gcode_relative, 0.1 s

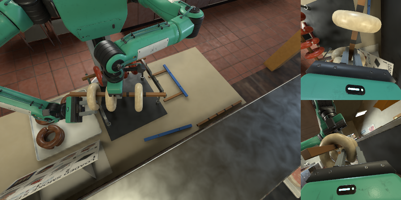R 561 -175 299, 42 84 35, 90 -34 -27, 32. L 569 -61 338, 0 1 -100, 91 -42 0, 13. Base. Camera 885 -121 864, -39 27 -88, 45 89 7

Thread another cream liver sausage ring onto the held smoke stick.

T1 G91 G1 X0.0 Y0.0 Z0.0 A0.0 B0.0 C0.0 S23.1
T2 G91 G1 X0.0 Y0.0 Z0.0 A0.0 B0.0 C0.0 S0.0
